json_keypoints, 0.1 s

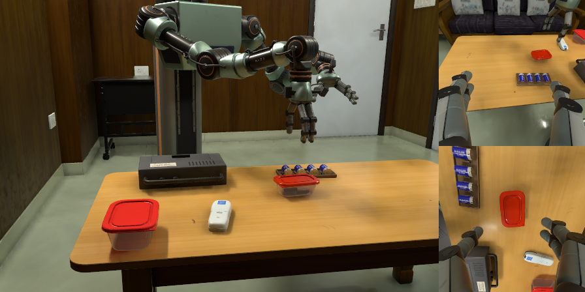R 666 -119 182, 0 0 -100, 90 -43 0, 98, tips 0 -58 146, 12 57 147, -12 57 147. L 541 235 238, 64 -53 -56, -64 -77 0, 126, tips 0 75 145, 12 -74 147, -12 -74 147. Base. Camera 1365 -997 420, -74 62 -24, 64 77 0
{"right": {"points": [665.9, -118.7, 302.3, 612.9, -93.4, 182.2, 719.7, -143.9, 182.4], "thumb": [0.0, -58.3, 145.7], "index": [11.5, 56.9, 146.6], "middle": [-11.5, 56.9, 146.6]}, "left": {"points": [464.1, 299.5, 304.7, 493.7, 179.3, 238.2, 587.4, 291.5, 237.8], "thumb": [0.0, 75.1, 145.5], "index": [11.5, -74.1, 146.5], "middle": [-11.5, -74.1, 146.5]}, "base": [0.0, 0.0, 0.000]}

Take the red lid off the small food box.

{"right": {"points": [666.3, -118.8, 281.3, 613.1, -93.4, 161.1, 720.2, -144.0, 161.5], "thumb": [0.0, -58.5, 145.6], "index": [11.5, 56.5, 146.4], "middle": [-11.5, 56.5, 146.4]}, "left": {"points": [463.5, 299.8, 283.5, 493.2, 179.7, 216.9, 586.8, 291.9, 216.6], "thumb": [0.0, 75.2, 145.4]}}
